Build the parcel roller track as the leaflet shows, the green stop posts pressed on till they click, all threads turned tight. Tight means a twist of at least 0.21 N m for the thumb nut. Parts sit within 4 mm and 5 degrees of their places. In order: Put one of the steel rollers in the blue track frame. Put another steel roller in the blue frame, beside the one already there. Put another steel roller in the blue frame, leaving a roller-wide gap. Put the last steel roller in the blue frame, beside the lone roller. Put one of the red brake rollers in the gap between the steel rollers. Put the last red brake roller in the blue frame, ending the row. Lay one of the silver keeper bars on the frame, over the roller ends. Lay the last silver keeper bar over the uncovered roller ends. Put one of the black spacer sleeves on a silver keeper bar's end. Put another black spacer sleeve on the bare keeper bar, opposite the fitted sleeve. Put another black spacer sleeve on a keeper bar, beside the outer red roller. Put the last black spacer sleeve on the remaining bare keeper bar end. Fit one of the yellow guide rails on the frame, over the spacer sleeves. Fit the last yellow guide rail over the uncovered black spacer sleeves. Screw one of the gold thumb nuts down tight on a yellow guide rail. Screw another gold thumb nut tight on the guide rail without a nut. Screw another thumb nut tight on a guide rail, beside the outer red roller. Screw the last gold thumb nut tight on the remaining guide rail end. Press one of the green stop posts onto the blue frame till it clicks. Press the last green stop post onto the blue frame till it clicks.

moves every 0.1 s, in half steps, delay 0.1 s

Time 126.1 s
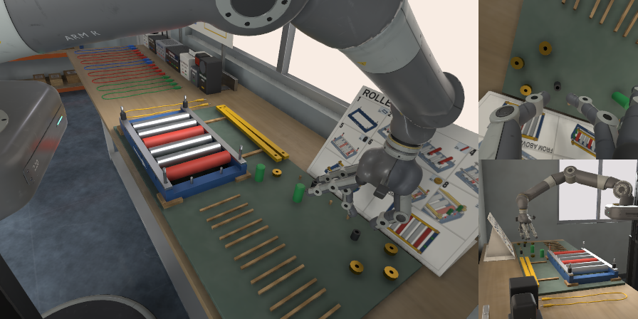C536 R584615360497600502420497559028t500473676i530624657m500525678r470624657e507502320

R498548501
R501544502502500499500
R500534500
R498524501
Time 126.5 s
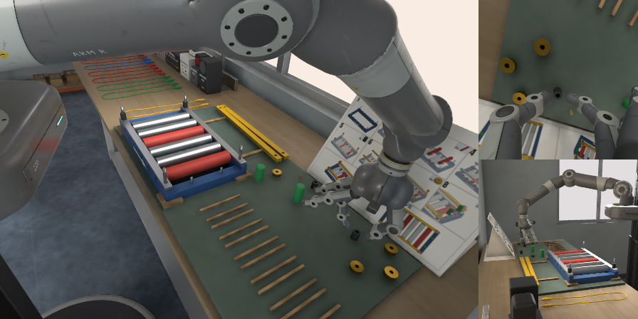C536 R584626360497600502420497560028t500473676i530624657m500525678r470624657e508508321

R498512501
hold
hold
hold
hold
